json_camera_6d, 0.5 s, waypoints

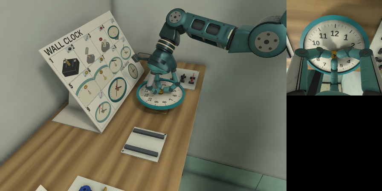R 63 -16 773, 1 82 58, 72 -41 56, 15, tips 0 -16 136, 14 8 137, -13 8 137. Base. Camera 1354, -2 -81 -58
{"arm": {"position": [0.063, -0.016, 0.773], "rotation": [-0.697, -0.407, 0.591, 0.717, -0.411, 0.563], "gripper": 0.015, "thumb": [0.000, -0.016, 0.136], "index": [0.014, 0.008, 0.137], "middle": [-0.013, 0.008, 0.137]}, "base": [0.000, 0.000, 0.000]}

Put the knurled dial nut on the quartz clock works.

{"arm": {"position": [0.063, -0.013, 0.774], "rotation": [-0.135, -0.572, 0.809, 0.991, -0.089, 0.103], "gripper": 0.000, "thumb": [0.000, -0.012, 0.133], "index": [0.006, 0.004, 0.131], "middle": [-0.005, 0.004, 0.131]}, "base": [0.000, 0.000, 0.000]}
